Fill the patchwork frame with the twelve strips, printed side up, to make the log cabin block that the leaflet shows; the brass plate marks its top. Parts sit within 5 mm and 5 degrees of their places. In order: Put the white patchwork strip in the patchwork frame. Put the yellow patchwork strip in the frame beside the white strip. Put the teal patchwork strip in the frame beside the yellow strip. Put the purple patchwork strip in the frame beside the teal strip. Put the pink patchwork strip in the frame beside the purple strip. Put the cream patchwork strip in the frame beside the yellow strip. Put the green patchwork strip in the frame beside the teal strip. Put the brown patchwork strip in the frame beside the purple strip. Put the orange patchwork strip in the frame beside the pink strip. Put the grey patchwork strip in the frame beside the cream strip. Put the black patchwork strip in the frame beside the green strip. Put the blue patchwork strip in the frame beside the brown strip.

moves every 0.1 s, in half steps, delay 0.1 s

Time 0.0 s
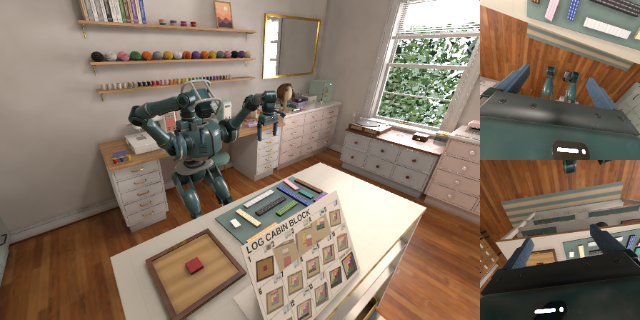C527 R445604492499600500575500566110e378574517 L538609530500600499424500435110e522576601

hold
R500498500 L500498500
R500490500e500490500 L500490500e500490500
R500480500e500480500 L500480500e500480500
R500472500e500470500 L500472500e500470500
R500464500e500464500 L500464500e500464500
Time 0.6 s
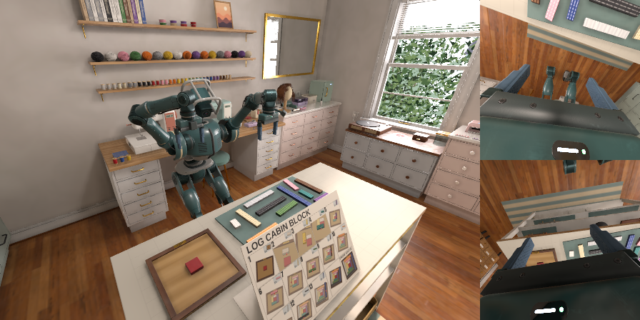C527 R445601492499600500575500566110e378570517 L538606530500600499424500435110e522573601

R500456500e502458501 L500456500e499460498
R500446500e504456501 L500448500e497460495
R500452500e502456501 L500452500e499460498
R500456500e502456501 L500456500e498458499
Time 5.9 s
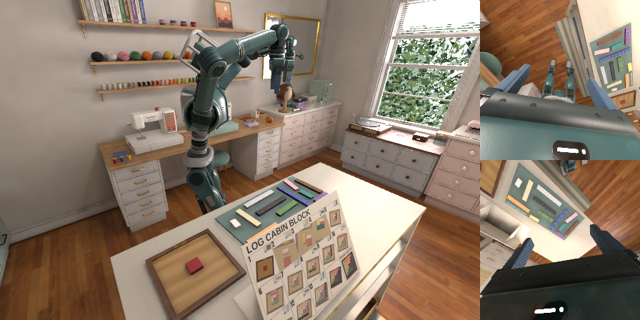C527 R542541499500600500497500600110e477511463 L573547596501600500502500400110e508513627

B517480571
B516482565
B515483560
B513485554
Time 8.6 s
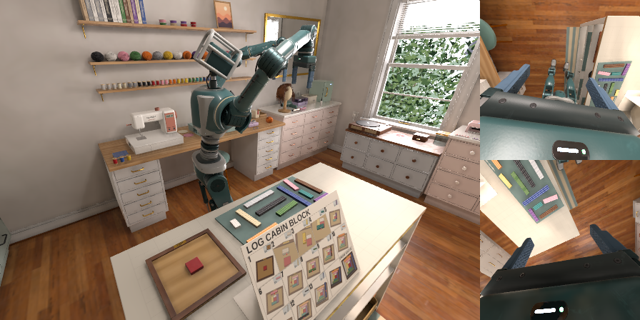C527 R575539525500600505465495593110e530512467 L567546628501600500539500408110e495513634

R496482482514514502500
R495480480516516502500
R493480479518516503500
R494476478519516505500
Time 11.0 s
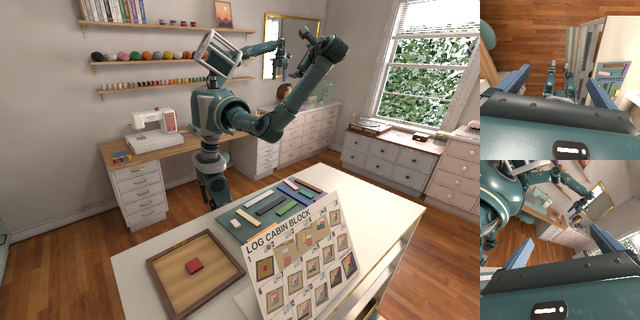C527 R556510474478510597556420521110e529569434 L567546628501600500539500408110e495513634

R491504444536468528500e541566524
R494510445532462527500e549562534
R500514448530458527500e553556539
R503516451527452524500e559552551
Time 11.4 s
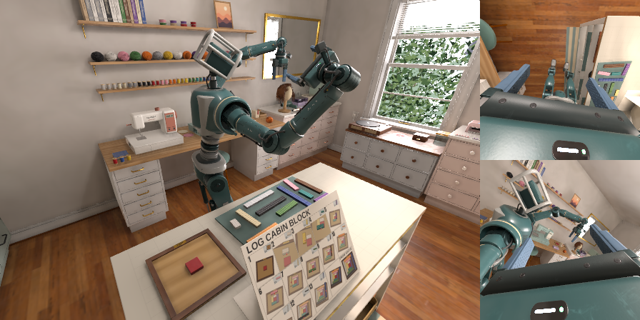C527 R554511461456479587568429516110e539582441 L567546628501600500539500408110e495513634

R508518455523446521500e560546560
R515520461518440517500e564536569
R521520468515436512500e564526576
R527518476511434507500e564514584
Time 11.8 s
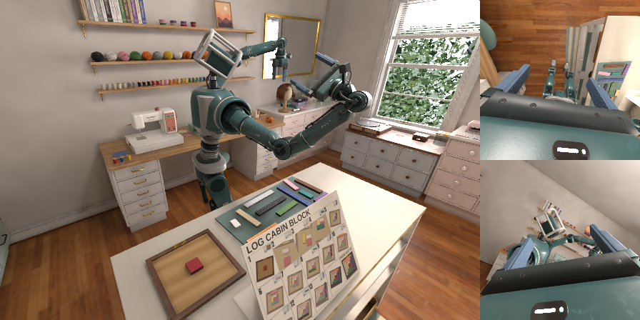C527 R557515451431458559568435534110e552590455 L567546628501600500539500408110e495514634

R533518484506432502500e562504592
R539514494502428494500e561490597
R544508506497426489500e555478602
R547500519493424481500e549468611
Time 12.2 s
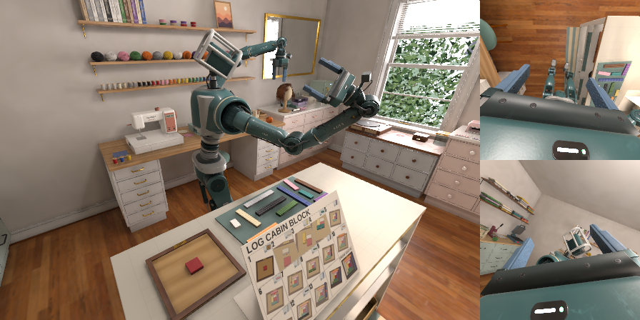C527 R564519448411457516543433561110e565588475 L567546628501600500539500408110e495513634

R548492530488426474500e542452611
R545482539485426465500e533438613
R536472543482428454500e521426612
R520466541482430437500e507416612
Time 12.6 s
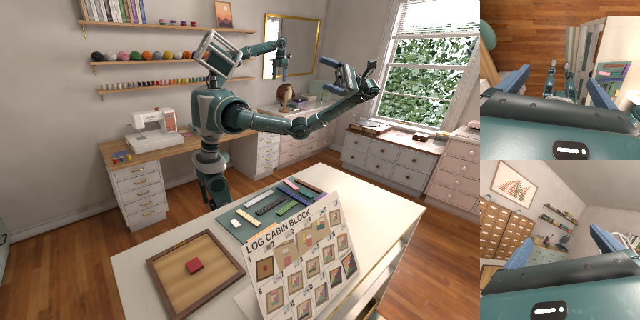C527 R575517455408477467488438577110e572575499 L567546628501600500539500408110e495513634

R496468522485438417500e494406600
R473482493492454400500e484394581
R457506461503474389500e478394552
R450538439518492382500e471402531
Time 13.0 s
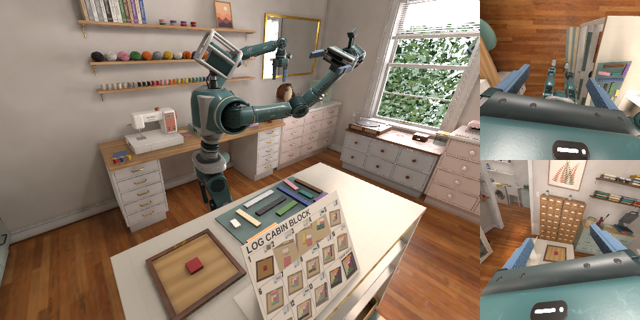C527 R574512458426518436434467567110e571560514 L567547629501600500539500408110e495513634

R453570429531510378500e467404514
R458596433547526380500e461400500
R462612442562532393500e456402486
R460622450566524418500e452410477
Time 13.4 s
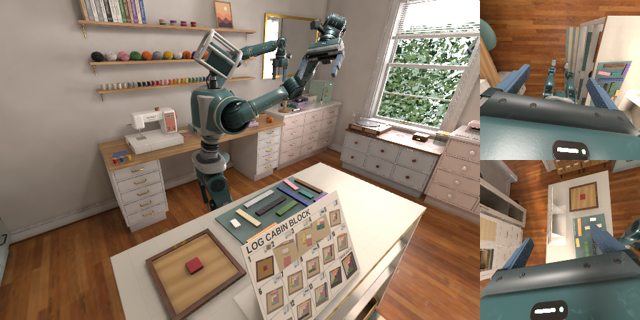C527 R563529443476586456436520574110e562534517 L567547628500600500539500408110e495513634

R452626439549510449500e454422471
R444616418518500478500e463444467
R442592401489498501500e480470466
R445566392472504513500e492488469
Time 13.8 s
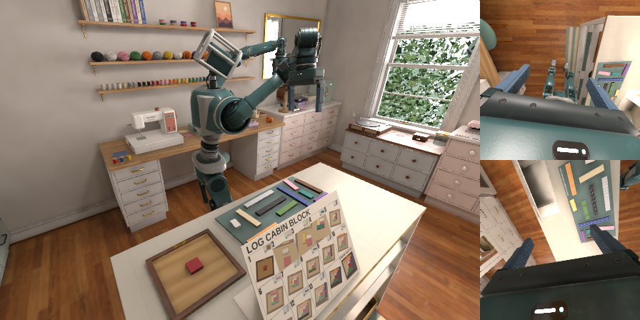C527 R552554429505598482448518584110e554521510 L567546628501600500539500408110e495514634

R450544387461514514500e500496471
R452530387455520513500e505502474
R453518392452524510500e506504477
R454508394449526505500e506506477
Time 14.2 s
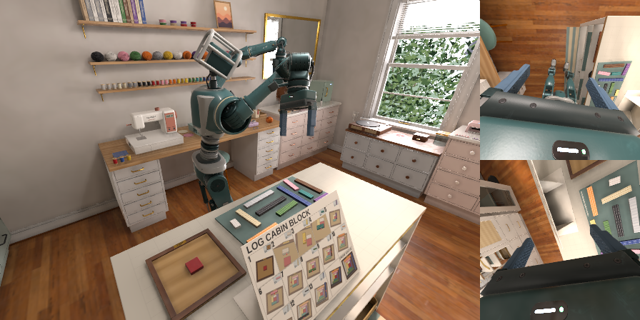C527 R542564406493590457456536582110e554520504 L567546628501600500539500408110e495513634

R455500401449526503500e507508475
R454494409448524502500e505510474
R456488418448522500500e504510476
R458482424448520500500e505508474
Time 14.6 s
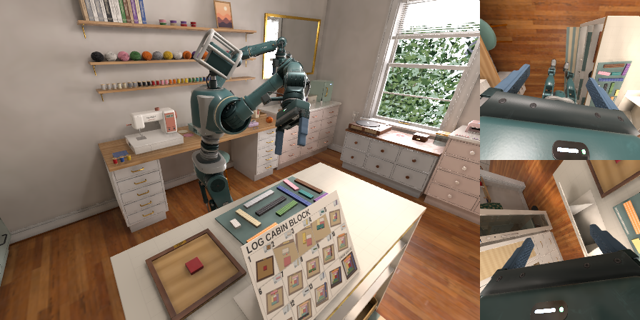C527 R532566386482570431470563572110e554522498 L567546628501600500539500408110e495514634

R461476431448516500500e505508474
R462472442448514500500e505508474
R466468451447512498500
R469468461447508498500
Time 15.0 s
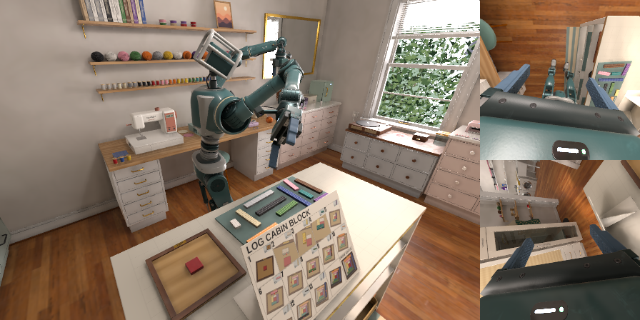C527 R525562374474546415479583551110e555522494 L567546628501600500539500408110e495513634

R473468470451506499500e501510475
R477466477451504497500e504514476
R485466486451500497500e502512476
R489468495453496498500e501508475
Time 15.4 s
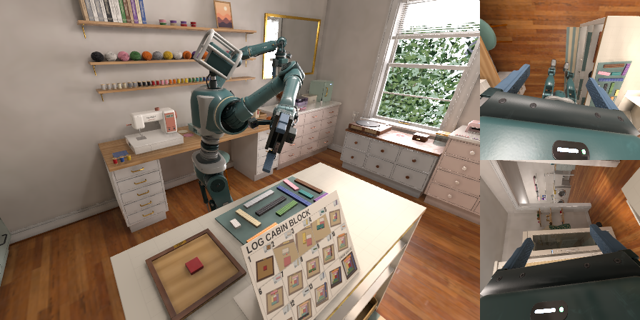C527 R519556368470512405482597518110e555524489 L567546628501600500539500408110e495514634

R491470504453494498500e501508475
R497470510455492498500e501510475
R502472517455490498500e499510475
R506472524457486499500e498510477
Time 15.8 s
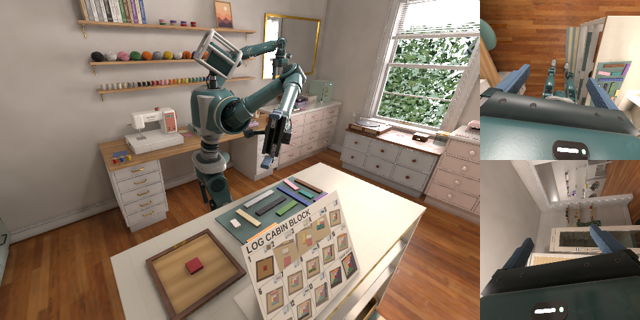C527 R517550368474480406484597484110e555526483 L567546628501600500539500408110e495513634

R509474529459484499500e498510477
R516474533460482502500e498510477
R525476538461478506500e500512477
R534478542462474510500e500514477
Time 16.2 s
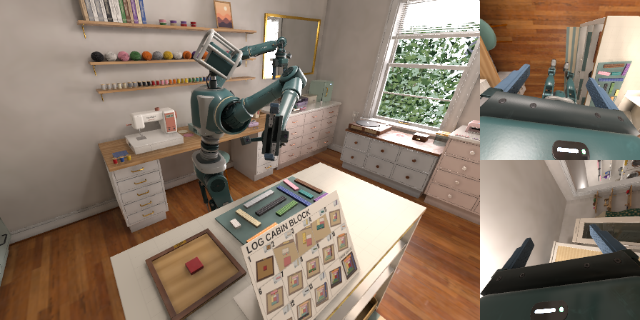C527 R520543375486449415488586450110e554529478 L567546628501600500539500408110e495513634

R548480544465470515500e501514482
R568484546470462525500e504518485
R592492542477454537500e508520488
R604506530487452546500e510520492
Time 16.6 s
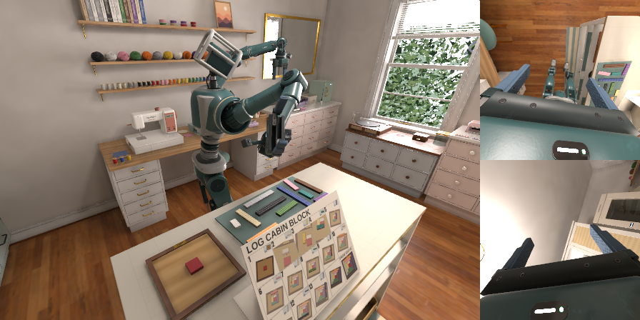C527 R532539384515431429493571430110e555532475 L567546628501600500539500408110e495513634

R599518517499460548500e511518499
R591528508506468547500e511514505
R582536504510476548500e510510509
R573542499514480549500e509510511
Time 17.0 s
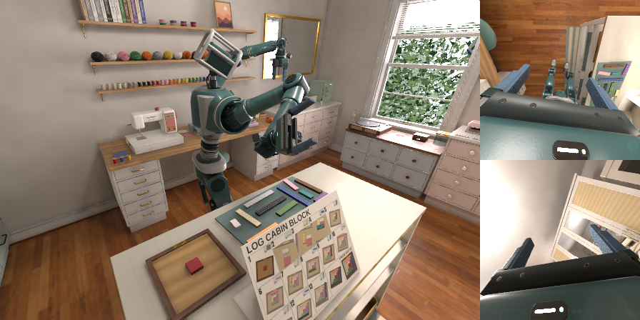C527 R550543387551440438491568427110e557534475 L567546628501600500539500408110e495513634

R563546498514484549500e511510513
R554552500514488549500e509508513
R545556502512490549500e509508513
R536556504510492548500e509508513
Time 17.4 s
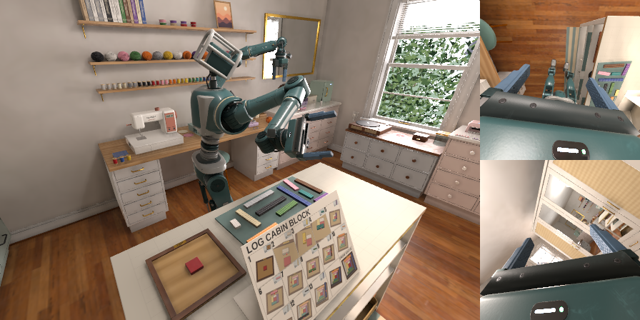C527 R565554387577473442472569433110e559537478 L567546628501600500539500408110e495514634

R528556504510494548500e509506513
R520558503508496548500e509506513
R511556505506496547500e509508513
R505554505504496547500e507508512
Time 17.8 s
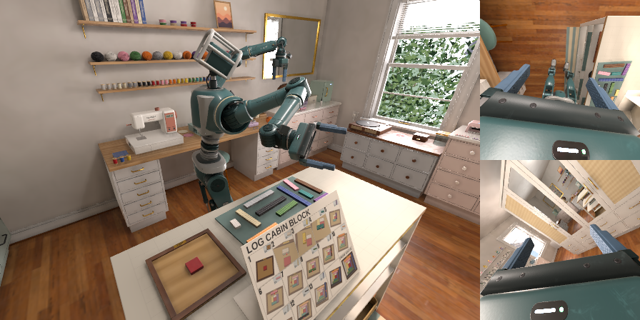C527 R570565388583502444455562435110e561538480 L567546628501600500539500408110e495513634

R500550506504496545500e507506512
R494548507503496542500e508506510
R488544507503496542500e508508510
R484540506501498542500e505506512
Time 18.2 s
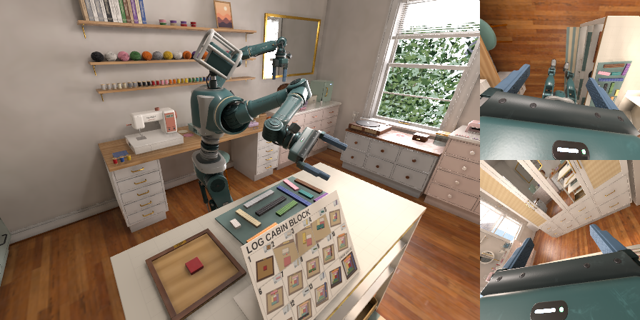C527 R570576389579531447439546435110e563539482 L567546628501600500539500408110e495513634

R480536505502498540500e505506512
R478532504500498537500e506506510
R476528504500496537500e506506508
R474524503499496535500e504504507
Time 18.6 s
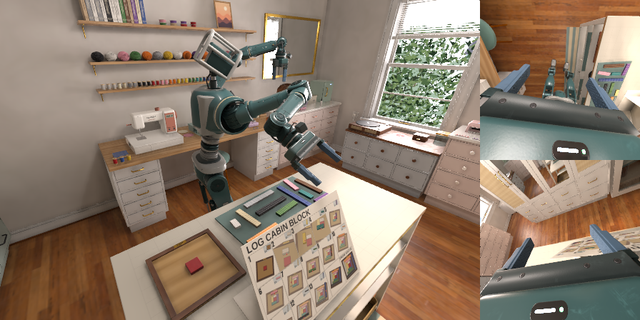C527 R566585390566555449429524434110e564541485 L567546628501600500539500408110e495513634

R472522503497498532500e504504509
R472518503498498531500e504506507
R475514501498498531500e504506507
R475512501498498529500e504506507
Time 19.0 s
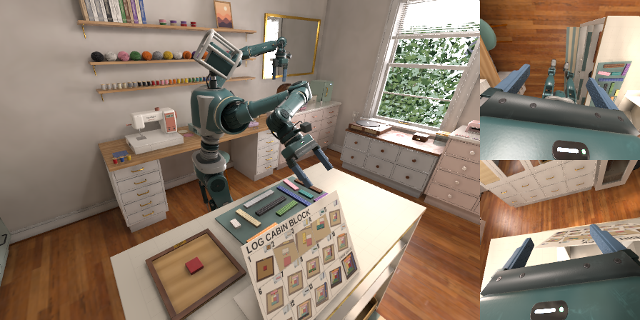C527 R560589391552569450427506432110e565542486 L567546628501600500539500408110e495513634

R475510501499498527500e504506507
R475506501498498522500e503504505
R477504502499498520500e503504505
R479504501499500520500e503504505
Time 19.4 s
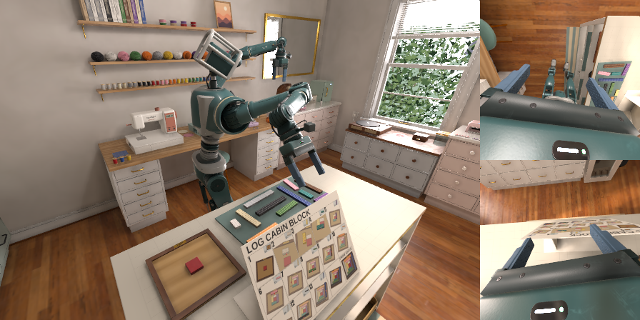C527 R555591391541576450428493431110e565543487 L567546628501600500539500408110e495513634

R481504501499500518500e503504505
R484502500498498514500e501502502
R485500500499498512500e501502502
R487500501499500512500e501504502
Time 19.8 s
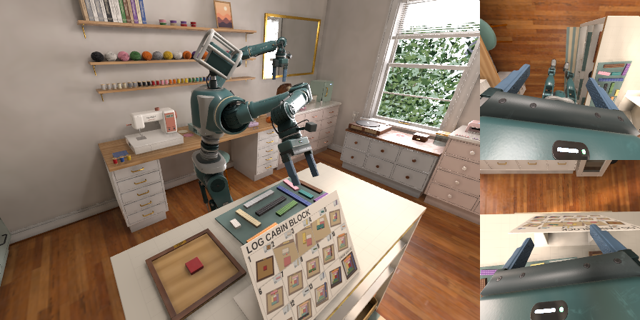C527 R551591392530581449430482431110e566544488 L567547628501600500539500408110e495513634

R490500499499500510500e501502502
R494500500500500506500
R494500500499500504500
hold
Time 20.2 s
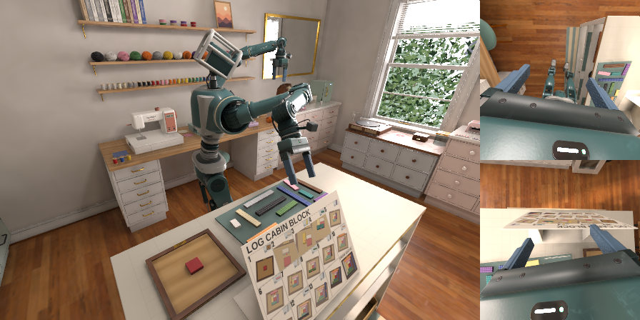C527 R549591392525583449432478430110e566544489 L567546628501600500539500408110e495513634

hold
hold
R509500505500496500500
R536498518500490500500
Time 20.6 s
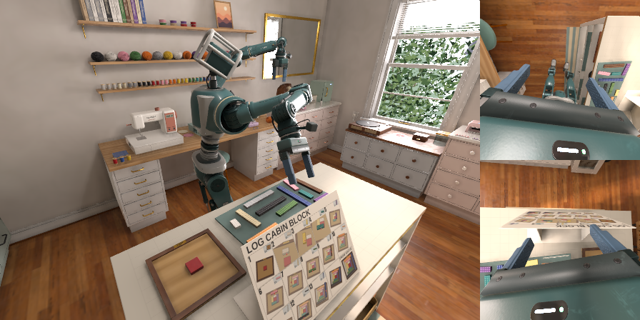C527 R549591392525582449432477430110e566544489 L567546628501600500539500408110e495513634

R563498534500484500500
R563500536500484500500
R535502522
hold
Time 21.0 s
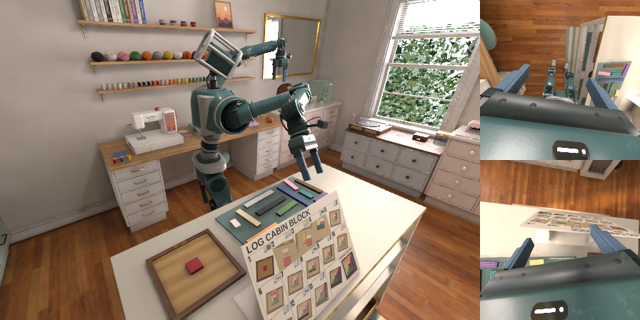C527 R560591398530582451439477424110e568545496 L567547628501600500539500408110e495513634

hold
hold
hold
R499500498499498502500
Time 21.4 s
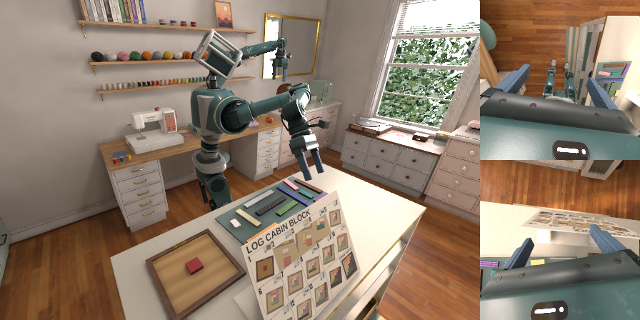C527 R560591398530582452439477424110e568545497 L567546628501600500539500408110e495513634

R495500495499498504500
R493502488496500507500
R488504482491500512500e504512499
R484504477487500517500e504514499
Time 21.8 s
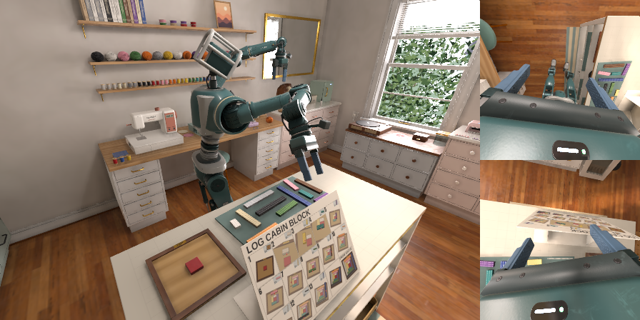C527 R558592396525582449441471424110e568546496 L567546628501600500539500408110e495513634

R479504471484500521500e505516497
R475502464483500524500e505520495
R472498459479498530500e506522493
R469494454476498535500e506526493
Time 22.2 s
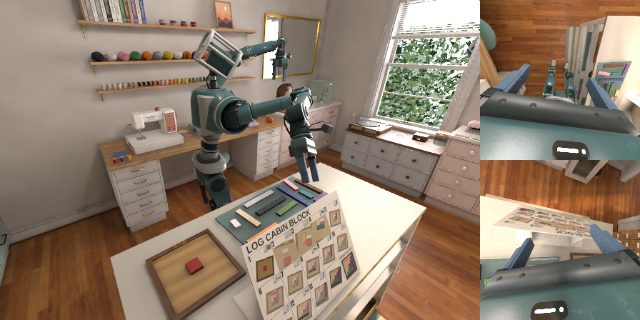C527 R554592389513579441447455428110e569549495 L567547628501600500539500408110e495513634

R466490451473498538500e506530491
R465484447470496542500e506532491
R463476444468496547500e506536487
R466468443467494551500e505536489
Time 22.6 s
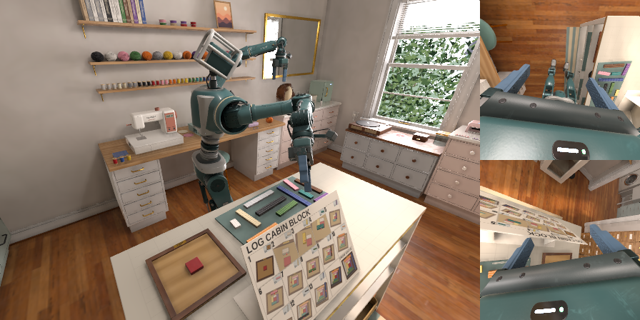C527 R546589379493567426466428439110e570555493 L567546628501600500539500408110e495513634

R470458442464494555500e504538486
R478450444461492558500e503546482
R486442446460490562500e502550484
R495434451460490564500e499544481
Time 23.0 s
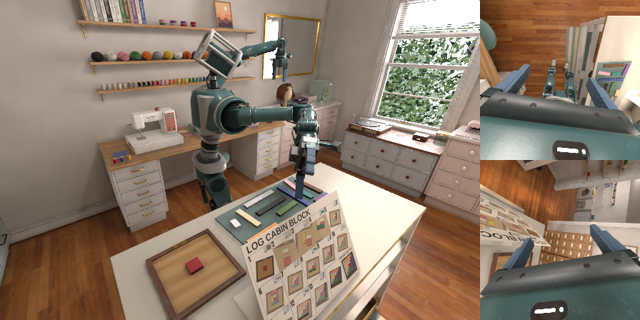C527 R540580366475538411505409460110e571564490 L567546628501600500539500408110e495513634

R506428454459490568500e498542479
R519424462456488571500
R535422470455486573500
R549424478453486572500
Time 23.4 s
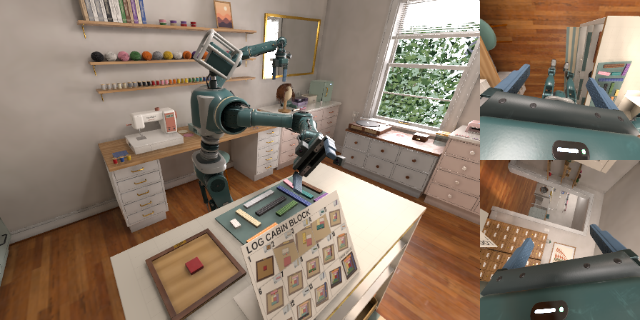C527 R543562356476490403559420494110e570574484 L567546628501600500539500408110e495513634

R567430489451484574500e487558472
R579440499450484576500e483558471
R590450512448484575500e482548468
R601454525444482576500e480542468
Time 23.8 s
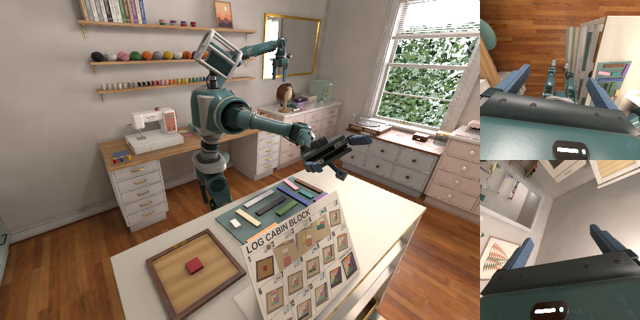C527 R559548356504450414591467524110e567586478 L567546628501600500539500408110e495513634

R619442543434482583500e472544457
R641412568414488595500e462536440
R651398593393500603500e453526423
R635430597390508601500e446522423
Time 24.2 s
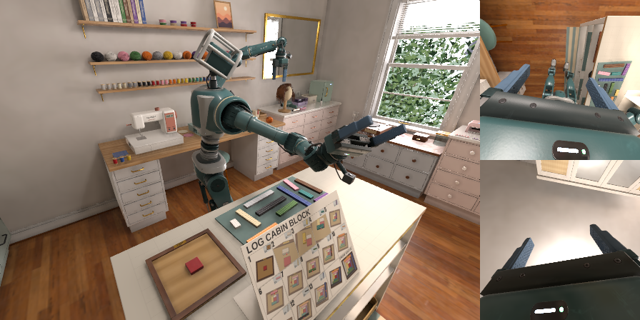C527 R588531369554429454584549524110e559593466 L567546628501600500539500408110e495513634

R604484582399512591500
R575526560410512579500
R558548547414510574500
R547558540416506571500
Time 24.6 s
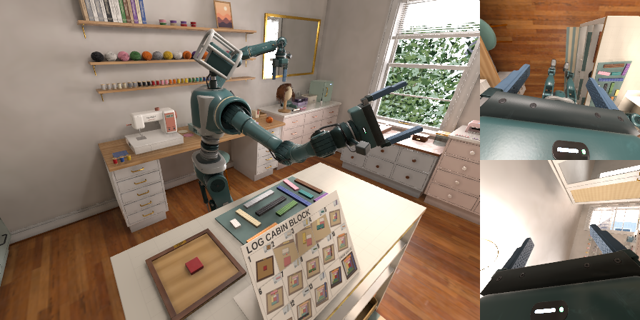C527 R605531382587452486544586474110e550597455 L567546628501600500539500408110e495514634

R539564538419502569500
R530572533424496566500e449486453
R522576527426492565500e450480455
R511578520429488563500e457472461
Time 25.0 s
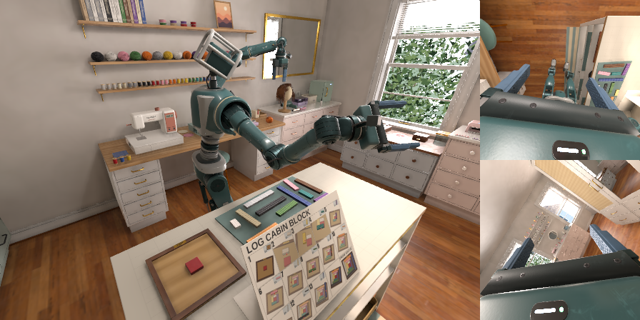C527 R614546389600498501502567426110e539595445 L567547628501600500539500408110e495513634

R502576515434486561500e465468468
R494572513438484560500e472466474
R487568509443480557500e477464477
R482562504447480556500e481462480
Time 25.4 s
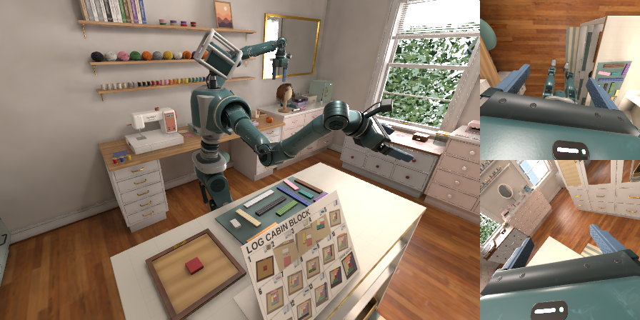C527 R614561393590543501491522403110e531589438 L567547628501600500539500408110e495513634

R479556502454480554500e486460484
R475548501459480551500e492464490
R473540499464480548500e493466494
R471536498467480545500e494466492
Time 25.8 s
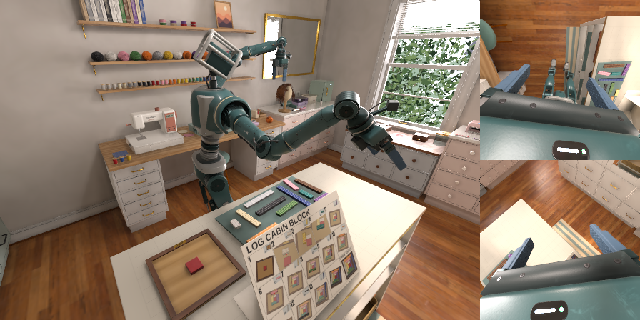C527 R610573394567574493504487401110e528582434 L567547628501600500539500408110e495513634

R471530498472482542500
R474524497475484539500
R478518498478486535500
R480514499483488531500
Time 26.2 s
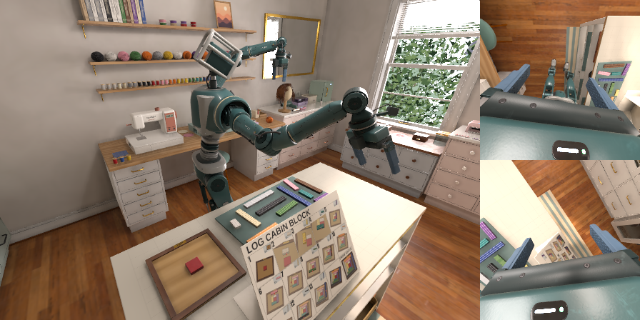C527 R605579393544588483523471407110e528575433 L567547628501600500539500408110e495513634

R482512499486490527500
R484508498490490522500
R488506499491492518500
R492504500492496512500
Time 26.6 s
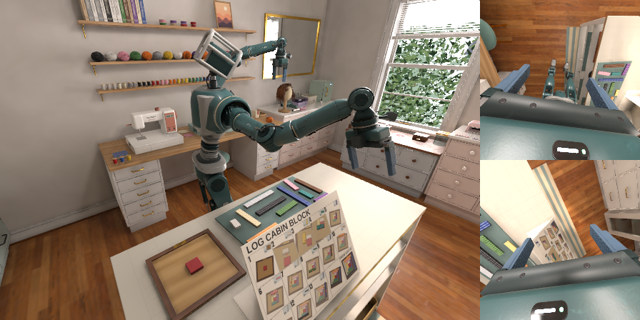C527 R601582393527593477537468413110e529571434 L567546628501600500539500408110e495513634

R494502500496498507500
hold
R500500500
R500500500500500500500
hold
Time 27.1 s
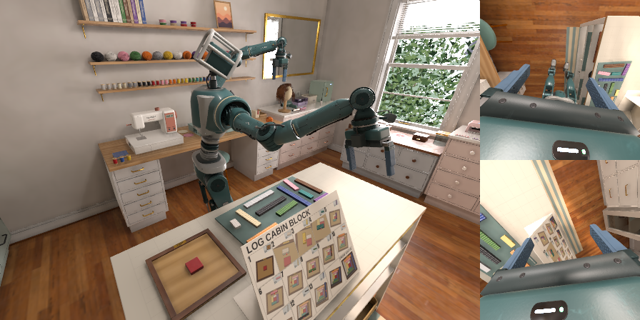C527 R600582393524594475539467414110e529570434 L567546628501600500539500408110e495513634

hold
R501502502
R504506507
R508514515500502500500
R512524526498506499500
R514536539498508499500
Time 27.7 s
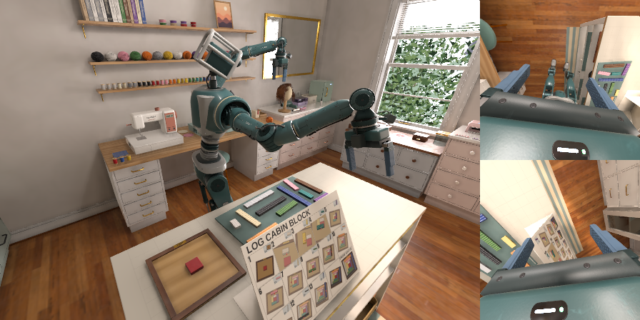C527 R601583395524594475538467414110e529571434 L567546628501600500539500408110e495513634

R517548552499508502500
R517558567502508501500
R511570582504508501500e485534496
R503582594506508502500e478540496
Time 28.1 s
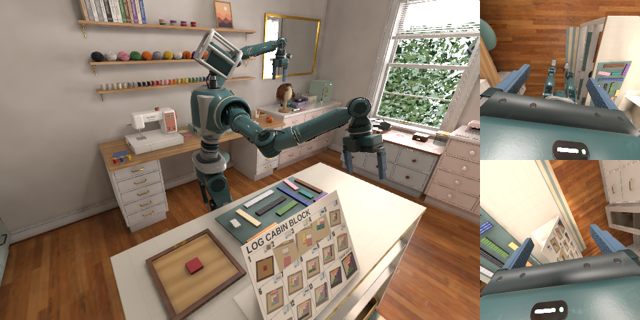C527 R605595408521594473532467411110e526580433 L567546628501600500539500408110e495513634

R492592606508508502500e480540497
R479600616510508503500
R464602625513508506500
R450598629517508507500e473542501
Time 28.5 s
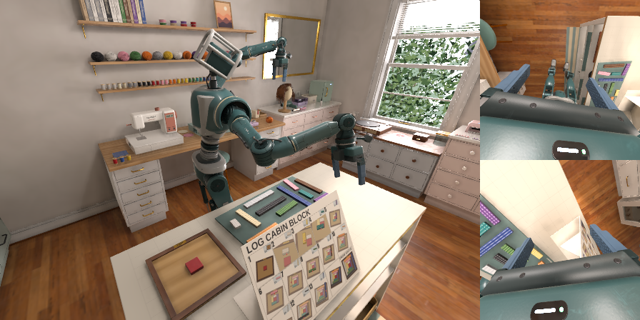C527 R602615431518595476528472408110e521589433 L567546628501600500539500408110e495514634

R436594630518508509500e469538500
R425586625520508512500e468538502
R418572617520508512500e470534502
R417560606518508511500e472528503
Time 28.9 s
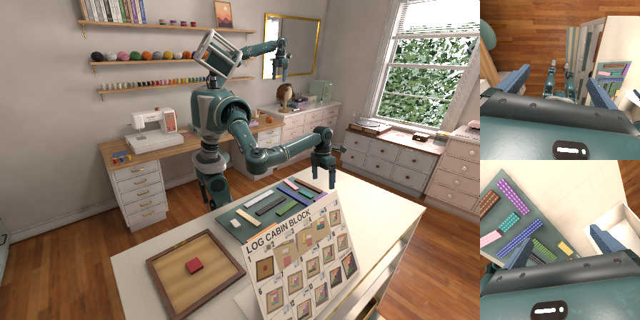C527 R588634457510599487523485404110e515597433 L567546628501600500539500408110e495513634

R421546591516508511500e474526503
R432532573514506510500e478522504
R445524556512504509500e484516504
R461516537509504506500
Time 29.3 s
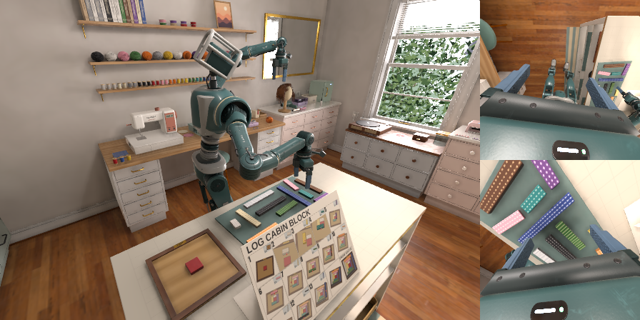C527 R572644476503600497519497402110e510601434 L567546628501600500539500408110e495513634

R480508519
R494502507501500502500
hold
hold
